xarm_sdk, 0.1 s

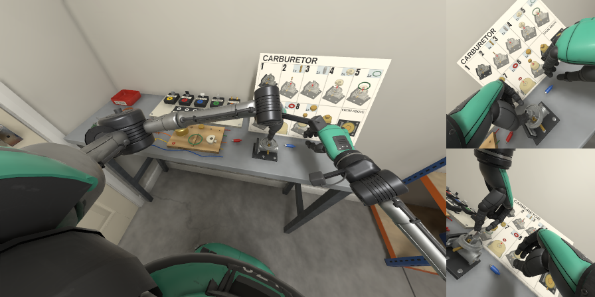R 523 -97 105, 60 27 -75, 68 32 66, 8, tips 15 35 124, 21 58 125, 4 58 125, -12 59 122, -28 61 110. L 510 18 107, 12 0 -99, -99 11 -12, 8, tips 15 -30 125, 15 -63 125, 7 -42 73, -10 -42 64, -22 -40 58. Base. Head 21 45. Camera 114 30 467, 59 26 -77, 36 -93 -3
right.set_servo_cartesian([522.9, -96.6, 105.4, 138.5, 0.5, 114.8])
right.set_gripper_position(68)
right.move_thumb(14.8, 35.4, 124.5)
right.move_index(20.9, 58.3, 125.3)
right.move_middle(4.1, 57.9, 125.2)
right.move_ring(-12.5, 58.7, 121.8)
right.move_little(-27.6, 60.7, 109.5)
left.set_servo_cartesian([510.5, 17.7, 106.6, -173.2, 0.5, -96.6])
left.set_gripper_position(67)
left.move_thumb(14.8, -30.3, 124.5)
left.move_index(15.3, -63.3, 125.4)
left.move_middle(6.5, -42.4, 72.8)
left.move_ring(-9.8, -42.1, 63.8)
left.move_little(-21.8, -40.1, 58.4)
base.move(0.0, 0.0, 0.0)
head.move(21.5, 45.3)

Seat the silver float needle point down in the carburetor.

right.set_servo_cartesian([522.9, -96.6, 105.6, 138.4, 0.5, 114.8])
right.set_gripper_position(71)
right.move_thumb(14.7, 35.6, 124.6)
right.move_index(21.4, 58.4, 125.1)
right.move_middle(4.1, 57.7, 125.0)
right.move_ring(-12.5, 58.6, 121.9)
right.move_little(-27.5, 60.7, 109.5)
left.set_servo_cartesian([509.8, 17.3, 118.2, -173.1, 0.5, -96.6])
left.set_gripper_position(70)
left.move_thumb(14.9, -30.3, 124.8)
left.move_index(15.3, -62.6, 125.4)
left.move_middle(6.5, -43.3, 73.8)
left.move_ring(-9.8, -41.3, 64.8)
left.move_little(-20.8, -39.1, 59.4)
base.move(0.1, -0.1, 0.0)
